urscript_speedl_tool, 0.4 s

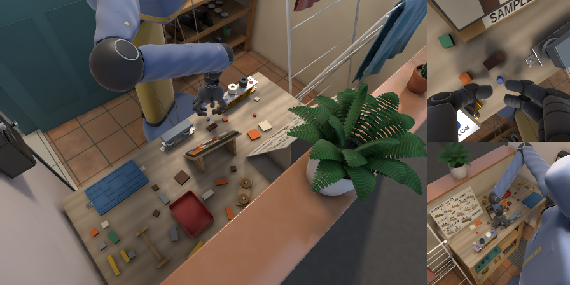R -15 963 799, -6 100 0, -100 -6 -2, 20, tips 0 -22 159, 15 20 160, -15 20 160. Base. Camera 1009, 0 84 55, 100 -1 0

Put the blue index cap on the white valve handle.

speedl(in_tool([0.002, 0.000, 0.043, 0.00, 0.00, 0.00]), a=5)
rq_move(220)
set_thumb([0.000, 0.000, 0.000])
set_index([0.000, 0.000, 0.000])
set_middle([0.000, 0.000, 0.000])
set_base([0.000, 0.000, -0.002])
